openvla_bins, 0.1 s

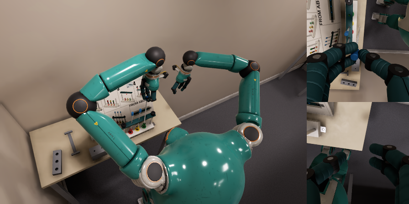R 142 -70 1076, -14 59 79, 74 -47 48, 34, tips 0 -26 145, 12 25 147, -12 25 146. L -26 -19 848, -14 60 79, 49 73 -47, 0, tips 0 8 145, 12 -8 146, -12 -10 147. Base. Camera 1888, 14 -60 -79

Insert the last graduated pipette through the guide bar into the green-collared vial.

128 128 128 128 128 128 70 128 128 128 128 128 128 128 128 128 129 125 134 128 128 128 0 128 128 128 128 128 128 128 128 128 128 128 128
